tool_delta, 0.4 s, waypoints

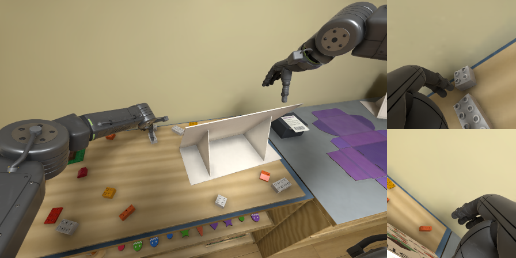R 250 234 427, 0 100 0, -20 0 98, 81, tips 13 -10 103, 18 89 104, 3 90 105, -11 90 102, -24 88 86. L -208 510 525, -1 100 0, 41 0 -91, 78, tips 13 6 104, 20 -85 105, 5 -84 105, -8 -34 55, -18 -33 50. Base. Head -12 43. Camera 568, 0 68 73, 100 0 0

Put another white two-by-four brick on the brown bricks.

R500500500 L500500522500500500500t500501500i500500500m500500500r500500500l501500499 B500500500
